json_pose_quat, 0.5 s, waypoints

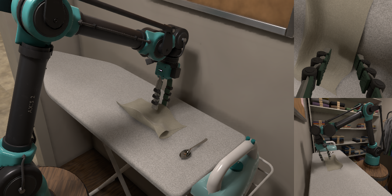R 621 344 923, -17 -20 -97, 63 74 -26, 48. Camera 602 -586 1569, -3 83 -56, 100 4 0
{"arm": {"position": [0.621, 0.344, 0.923], "rotation": [0.046, -0.342, -0.930, 0.124], "gripper": 0.048}}

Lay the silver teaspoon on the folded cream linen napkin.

{"arm": {"position": [0.628, 0.343, 0.963], "rotation": [0.041, -0.458, -0.881, 0.111]}}
